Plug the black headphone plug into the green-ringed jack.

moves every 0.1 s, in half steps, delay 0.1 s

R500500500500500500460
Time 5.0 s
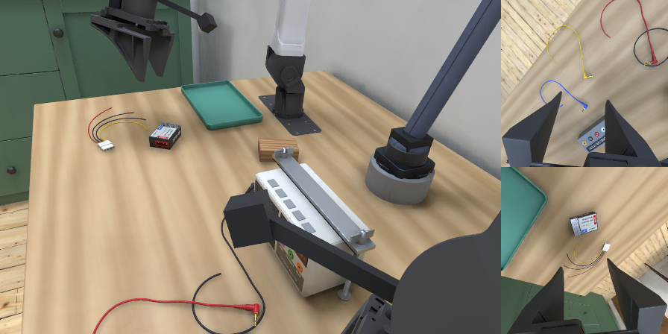C534 R455566418469593482485477404075 L508570276467594492551525582075

R512506497503494497460
R528518490508486490460
R548524477513474486472
R566528462518460481500
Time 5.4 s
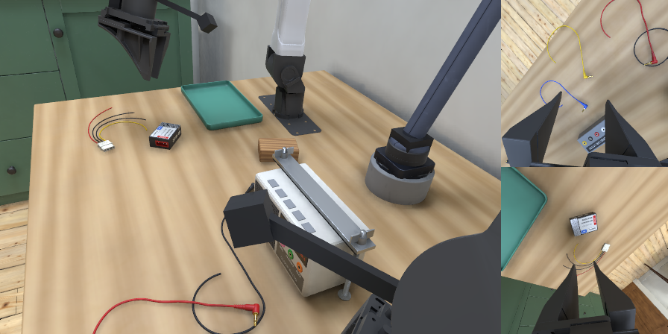C534 R456566416469593482487477404019 L508570276467594492551525582075

R581530447517450477500
R590532441514446476500
R586530436512444476500
R579522432509442479500
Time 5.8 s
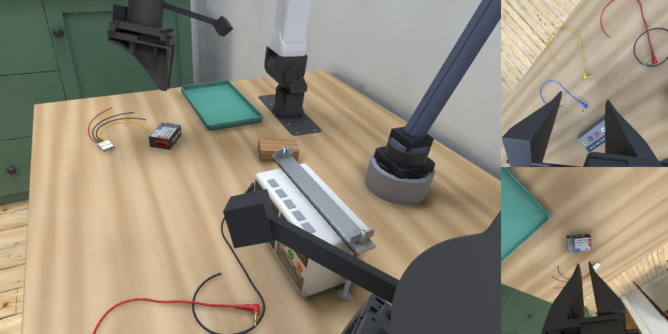C534 R465568406479596480508481402015 L508570276467594492551525582075

R575518431508440481500
R573516431506440482500
R572512429502440483500
R574510427500440484500
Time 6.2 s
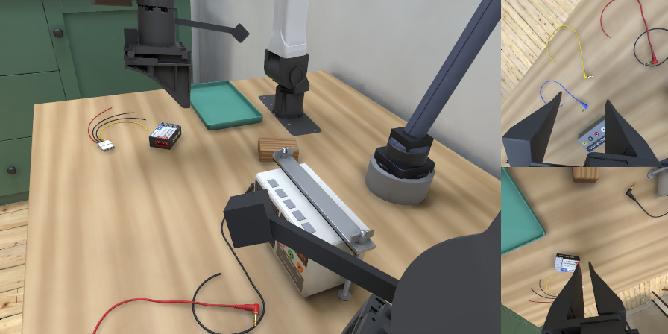C534 R476571396492598480534484407015 L508570276467594492551525582075

R572512427496440485500
R568514422492440486500
R566514421490440486500
R567512418488440487500
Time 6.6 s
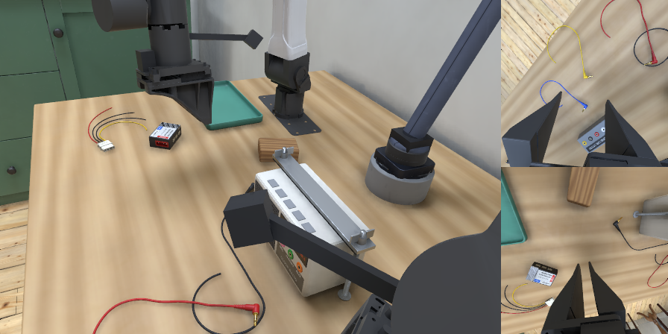C534 R487574384505598479560481422015 L508570276467594492551525582075

R571516417486440485500
R573524417486440485500
R568542428488446485500
R557564448490456484500
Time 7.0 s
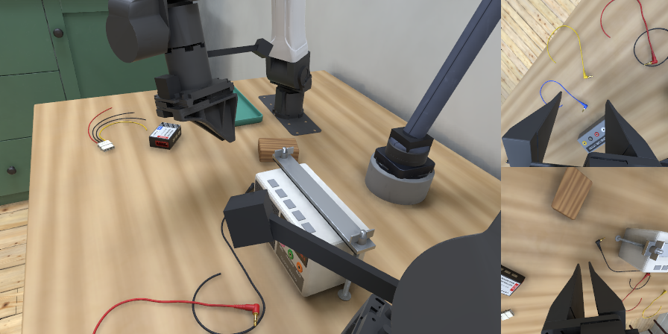C534 R497577376515597480575475439015 L508570276467594492551525582075

R540570465491468488500
R525568479491478490500
R516558490
hold
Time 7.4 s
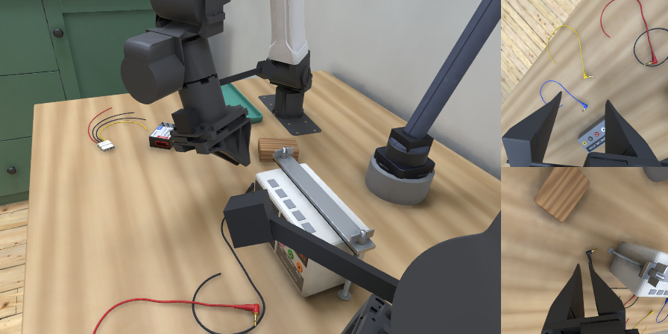C534 R502585371523595481582470451015 L508570276467594492551525582075

R507524488
hold
hold
hold
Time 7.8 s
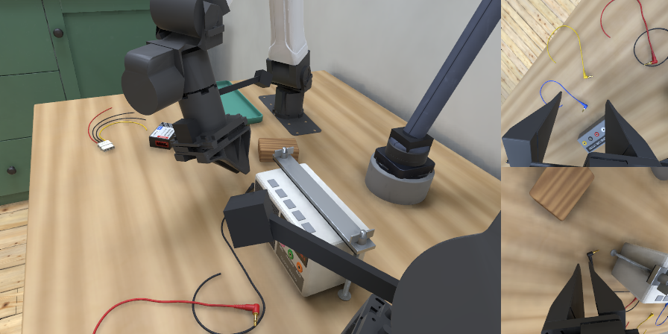C534 R502587370523595479583469453015 L508570276467594492551525582075

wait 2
R505514480499492502500
R502516462498488507500
R503522456498484509500
R500524454496484509500
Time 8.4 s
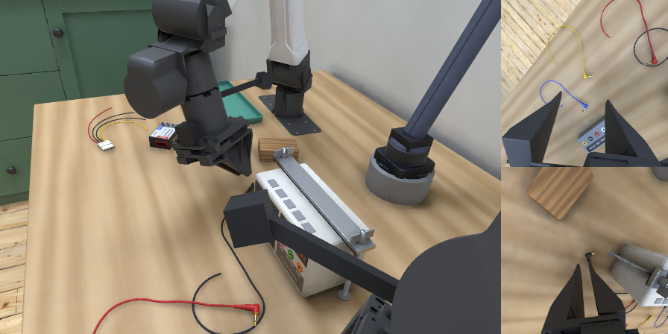C534 R503588369524595480584469455015 L508570276467594492551525582075

R497530472498488509500
R498538492502492506500
R496536501
R497532503
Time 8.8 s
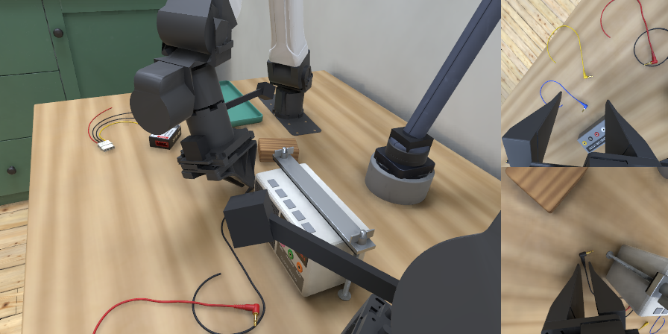C534 R505591366524595481586470459015 L508570276467594492551525582075

hold
hold
hold
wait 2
R503512505501498504500
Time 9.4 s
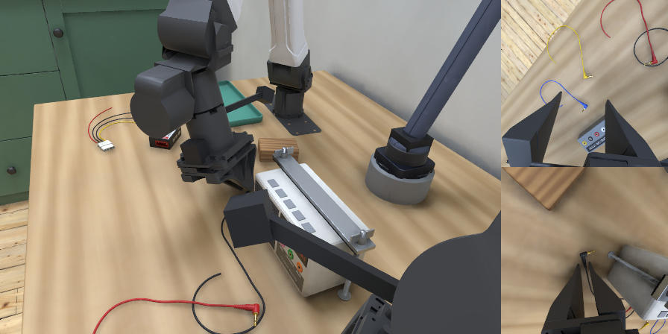C534 R504592365523595480586470459015 L508570276467594492551525582075

R507504502499500502500
R509506502497500503500
R506506498495502503500
hold
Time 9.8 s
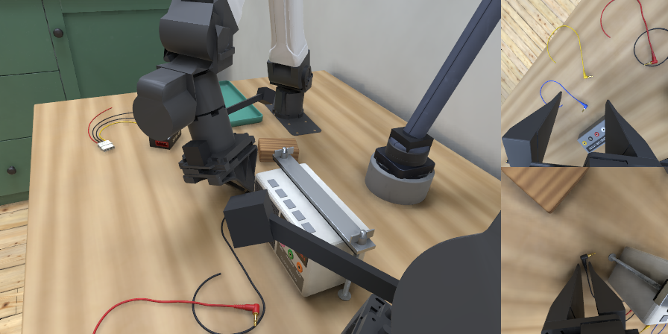C534 R505592366523595480586470459015 L508570276467594492551525582075

hold
R501504498497500503500
R500504500499500502500
R501516504502500501500
R502526506504500501500
R502528506
R502528506
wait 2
R502528506504500501485
hold
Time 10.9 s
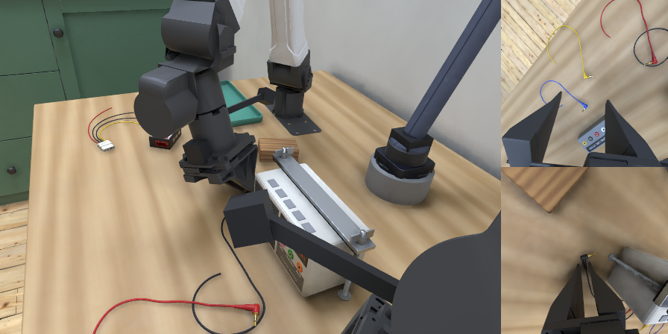C534 R505592366523595479586470459014 L508570276467594492551525582075

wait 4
R497488497496492499500
R490458486489484499500
R479454468484472496500
R471456446483460492500
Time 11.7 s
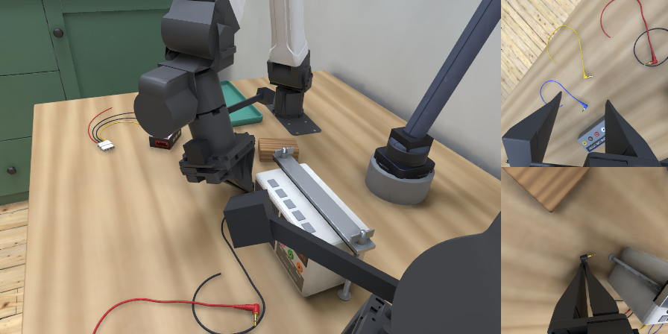C534 R504592366523595479587470461006 L508570276467594492551525582075

R464464427481452491500
R464480425485448490500
R470488433485444490500
R477486438485444490500
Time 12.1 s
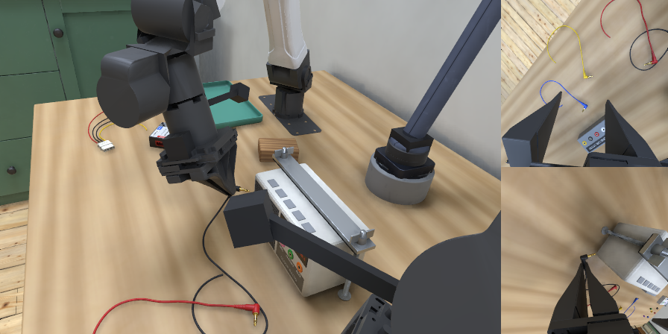C534 R497585352528592473593467485006 L508570276467594492551525582075

R497484433481442491500
R517486425479440491500
R539494421480440493500
R555500417480440493500
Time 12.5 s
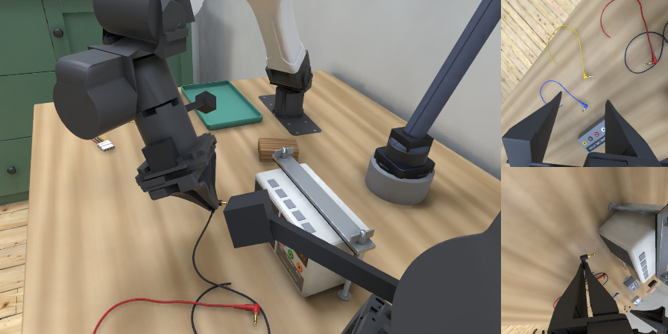C534 R494582341533589470594468508006 L508570276467594492551525582075

R564506415478440494500
R563508417478442494500
R558508421478446494500
R550510425478450494500
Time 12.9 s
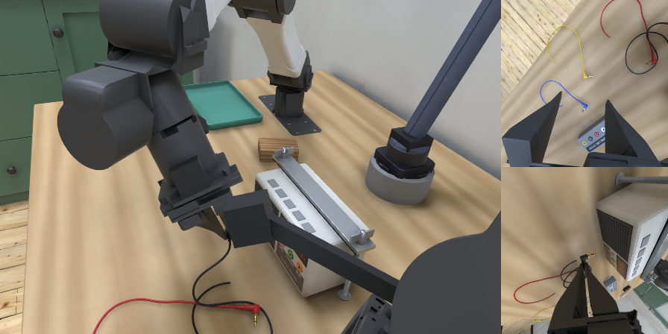C534 R501581327540586468589472537006 L508570276467594492551525582075

R546510432478458495500
R545508445481466497500
R547490473484478496500
R548472495488486495500
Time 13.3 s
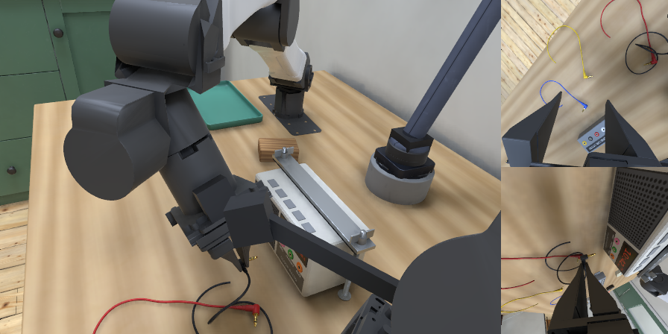C534 R506580316546582466580479556006 L508570276467594492551525582075

R541468506
R528464505489496497500
R517454493
hold
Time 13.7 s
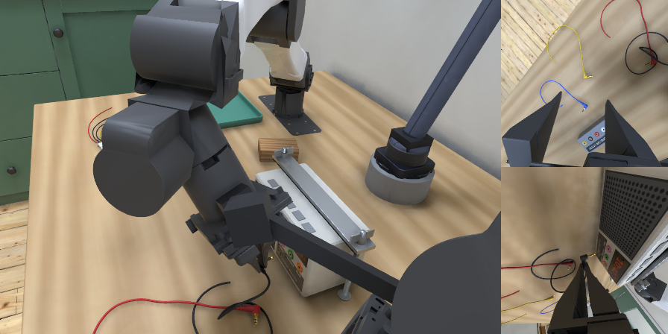C534 R510582318548582470578476557006 L508570276467594492551525582075

hold
hold
hold
hold
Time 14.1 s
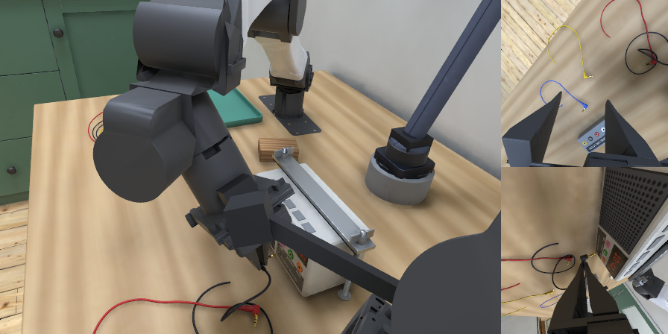C534 R510580317547582467579478558006 L508570276467594492551525582075

hold
hold
hold
hold
R511470493491500504500
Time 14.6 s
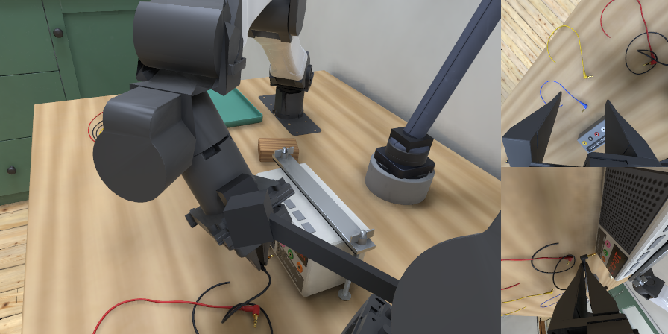C534 R510580317547582467579478558006 L508570276467594492551525582075

R513472493489500513500
R514470492488500518500
R514466490486500518500
R511464487486502516500
R507466488
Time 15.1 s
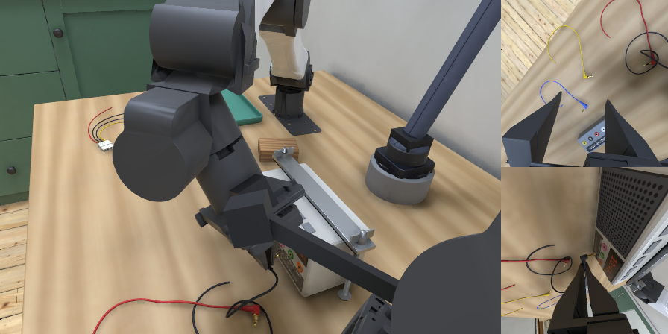C534 R513580318545583467578482560006 L508570276467594492551525582075

R506472492489504511500
R507474496
hold
hold
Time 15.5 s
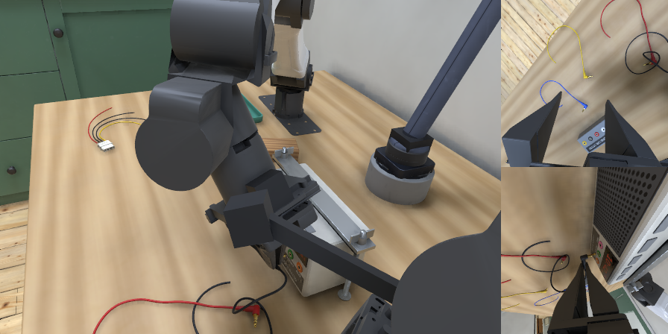C534 R514580318543584466579484559006 L508570276467594492551525582075

hold
hold
hold
R498472494
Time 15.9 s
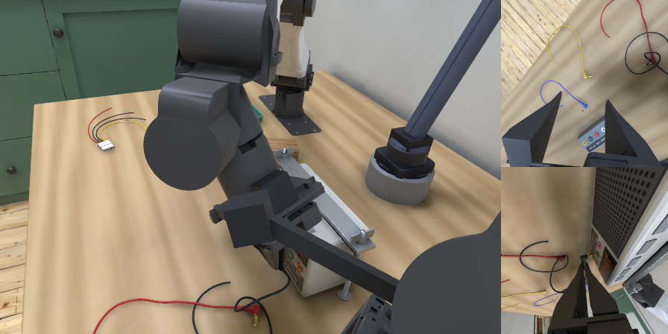C534 R515580318542584465579485560006 L508570276467594492551525582075

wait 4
R498480499497506497500
R496486499499510490500
R496486499501510487500
R502486501502510485500
R514486507504508482500
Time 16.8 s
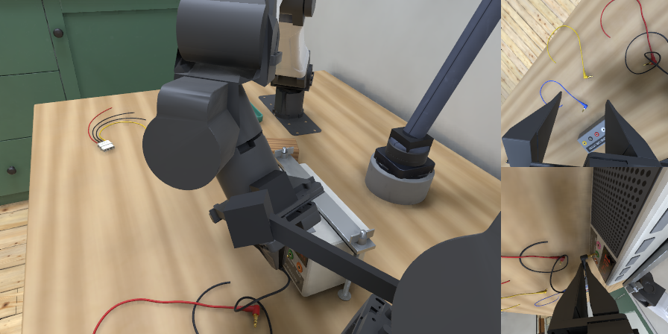C534 R514580318542583464580484557006 L508570276467594492551525582075

R526486514509504481500
R541486522513502478500
R549488528517500477500
R557486537521500472500
R562486539523500469500
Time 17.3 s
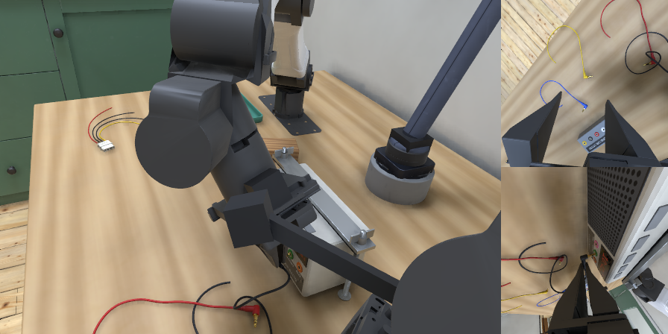C534 R515579318545582465580480556006 L508570276467594492551525582075

R543486528515502477500
R521490515509502487500
R516494512505502488500
R516494512
hold
R518494514507500488500
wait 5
R523498517509500496500
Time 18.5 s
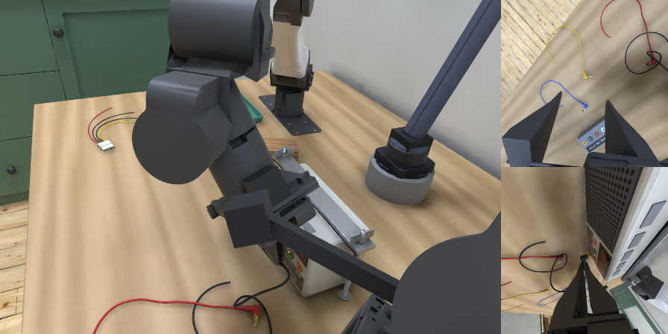C534 R515579318545582464581480555006 L508570276467594492551525582075

R527502518513500501500
R525506518514500505500
R526510520514502507500
R526510520514502507500
R526510522516502504500
R537508530518500499500
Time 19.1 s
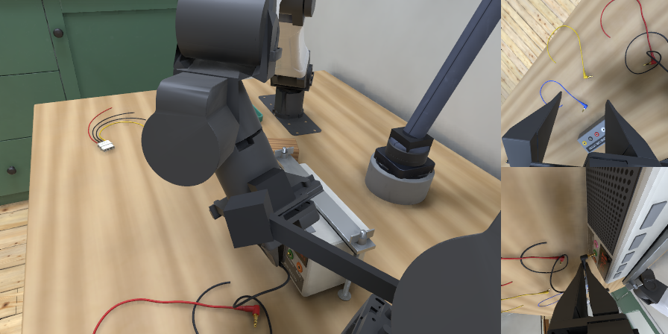C534 R515579318541584466582483555006 L508570276467594492551525582075

R550506539523500492500
R558504549525500485500
R563504550526500481500
R543504536520500489500
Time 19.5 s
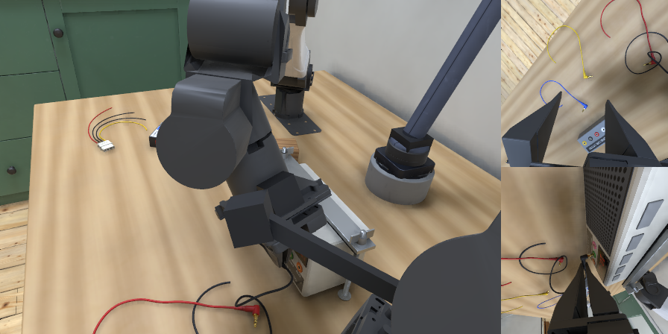C534 R517580319540585467582483554006 L508570276467594492551525582075

R522504519512500497500
R517504516510500499500
hold
R519504516
R519504516510500497500
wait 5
R548498533517498485500
R579494549525496471500
R612488572534490458500
R642482593544486447500
R669474615554484438500
R689468634564484429500
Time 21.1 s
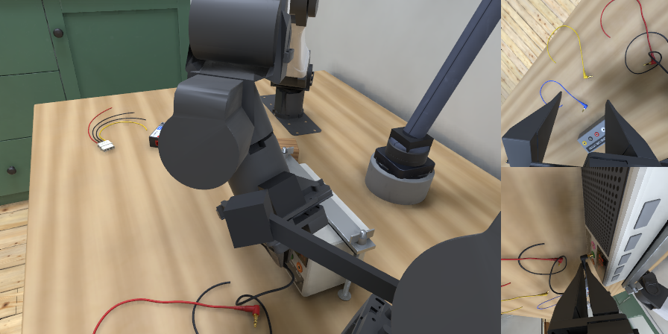C534 R518579318541585467582482555006 L508570276467594492551525582075

R703458649575486422500
R720450667585488415500
R737442686595490407500
R754432702606490400500
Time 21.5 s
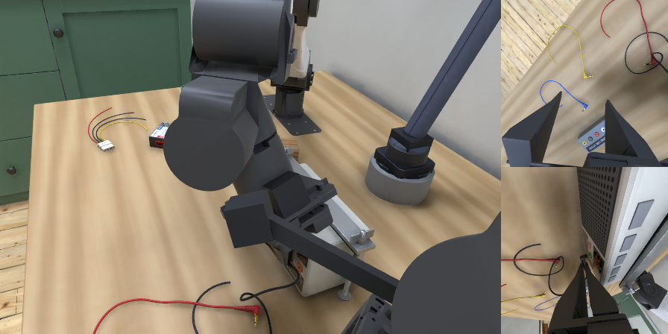C534 R520579319543584468580480556006 L508570276467594492551525582075

R770420716616492393500
R782412730627494386500
R785410733629494385500
R778412731628494388500
R748426710615494401500
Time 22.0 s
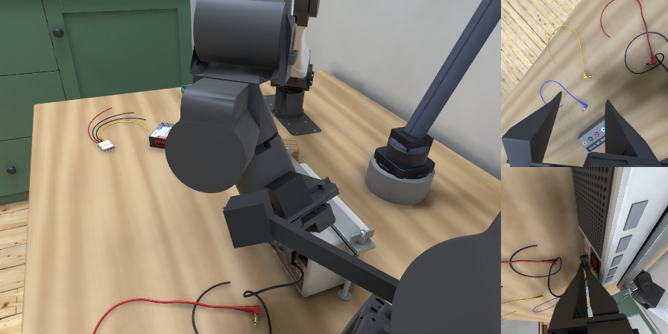C534 R518580319542585468581481556006 L508570276467594492551525582075

R722440690601494411500
R697454667589492423500
R673466645575492433500
R646474623562492444500
R622482600550492454500
R595488578538492465500
R570492554526492474500
R542494532515492486500
R513494511503494497500
R483492490494494508500
R460488473484496519500
R455488471482496519500
R462488473
R480488480489494511500
R497490490493494506500
R500490492495494505500
hold
R496490493
R494490493495496505500
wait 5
R494490493495496505510
R494490493495496505507
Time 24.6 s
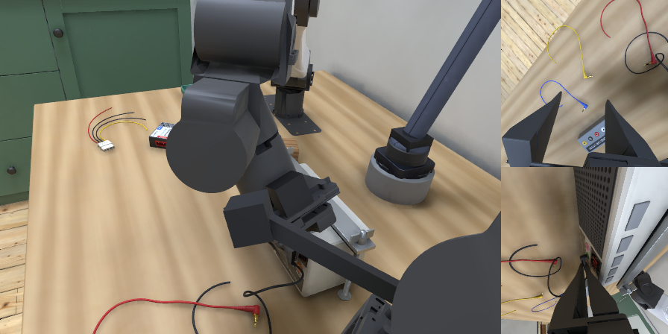C534 R518580319542585468580481557005 L508570276467594492551525582075

hold
hold
R498484501499498502500
R501474510
R498460515498500501500
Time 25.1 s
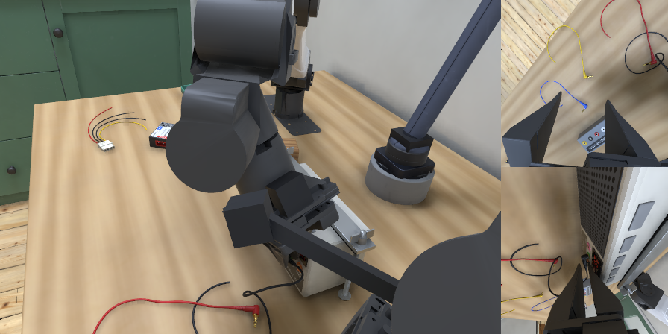C534 R518580319542585468580482557012 L508570276467594492551525582075

R490442511493500498500
R484444510493500496500
R480462511500498494500
R467468509502498493500
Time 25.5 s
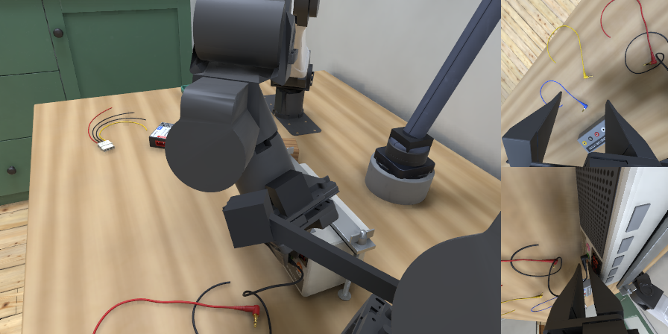C534 R517579320542585469580481556012 L508570276467594492551525582075

R454468500
R454484498505498495500
R460506506
R475520517
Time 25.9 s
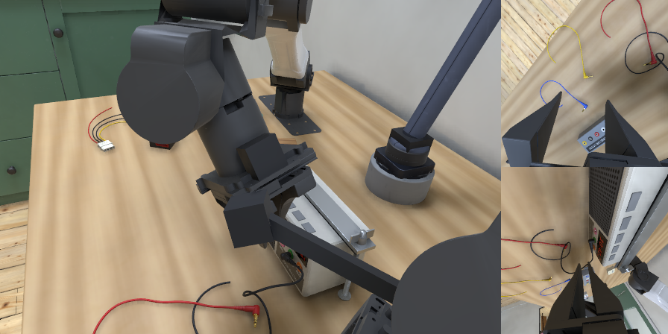C534 R510571317541584463581485557012 L508570276467594492551525582075

hold
hold
R505508511
hold
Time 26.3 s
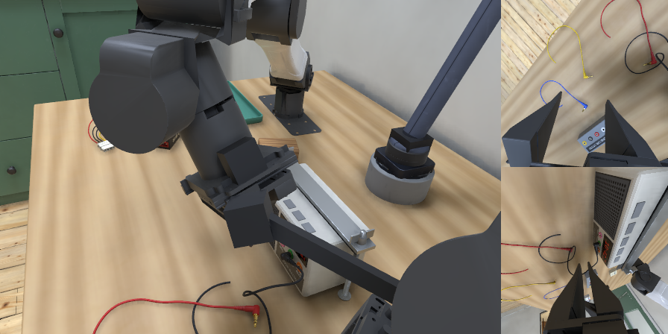C534 R507572319542585468581482556012 L508570276467594492551525582075

R495498505499498496540
R480474509487498499540
R461456525482498503540
R442442548476498504526
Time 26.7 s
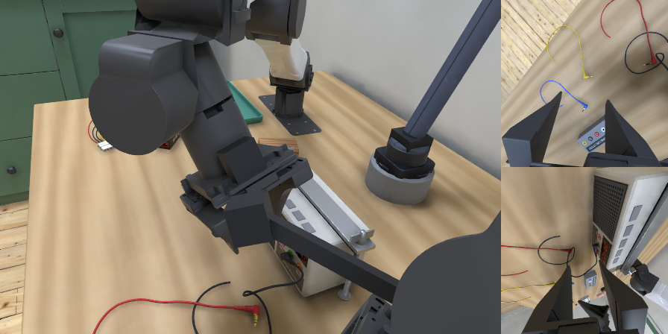C534 R506574322542585470581480556054 L508570276467594492551525582075

R428420556469498506500
R426414557465498507500
R438426547469496508500
R455446533475494507500
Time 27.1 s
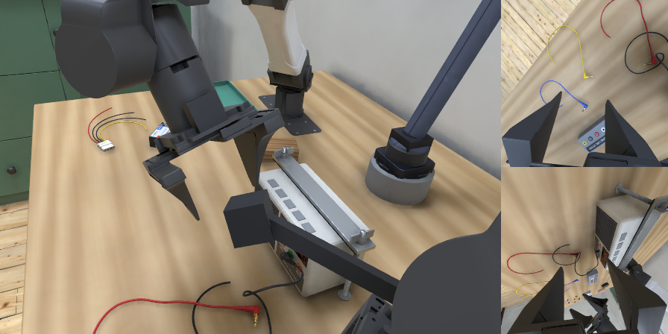C534 R495565333539584462583486555075 L508570276467594492551525582075

R474466517480492503500
R487478506484492502500
hold
hold
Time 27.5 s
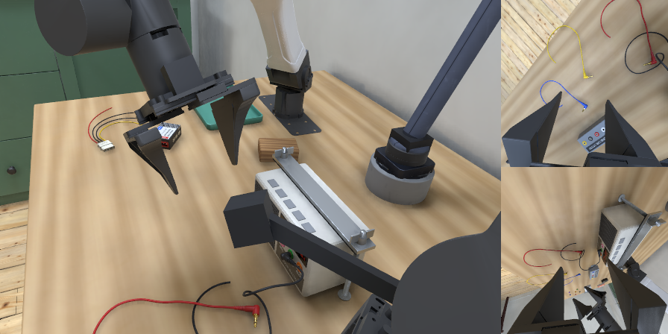C534 R491564335538583460582489556075 L508570276467594492551525582075

hold
hold
hold
hold
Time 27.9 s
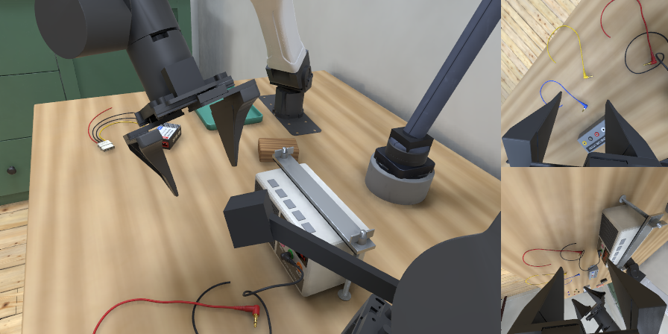C534 R491564335539583459582490557075 L508570276467594492551525582075

hold
hold
hold
hold
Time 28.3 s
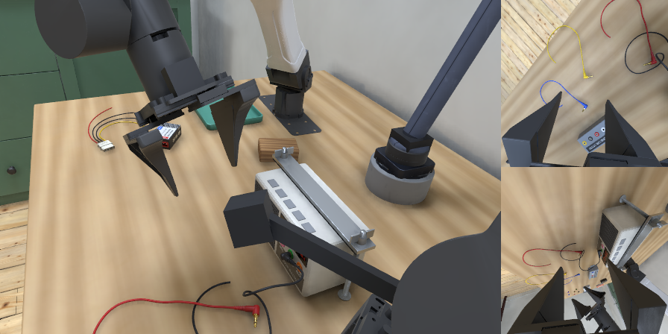C534 R491564335539583459582490557075 L508570276467594492551525582075

hold
hold
hold
hold
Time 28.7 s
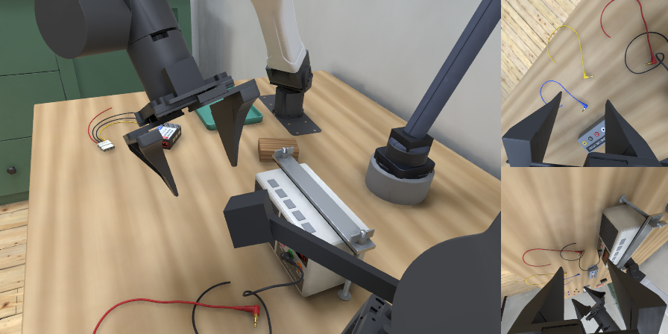C534 R491564335539583459582490557075 L508570276467594492551525582075

done
